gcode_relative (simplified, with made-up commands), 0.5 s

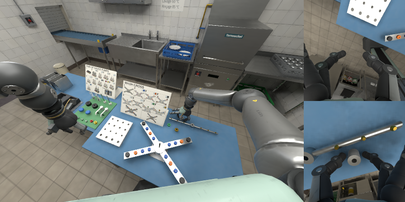R 597 -328 20, 3 6 -100, 67 74 6, 37, tips 0 -29 145, 23 103 129, 0 26 147, -23 103 129. L 392 319 334, 2 9 -100, -18 -98 -9, 38, tips 0 29 145, 23 -102 129, 0 -27 146, -23 -102 130. Base. Head -7 47. Camera 135 -9 779, 68 -8 -73, -12 -99 0

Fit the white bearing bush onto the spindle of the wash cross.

T1 G91 G1 X-0.4 Y-0.1 Z0.2 A0.0 B0.0 C0.0 S9.6
T1 M100 (thumb) 0.0 6.1 -0.2
T1 M100 (middle) 0.0 -6.8 0.0
T2 G91 G1 X0.0 Y-0.6 Z0.2
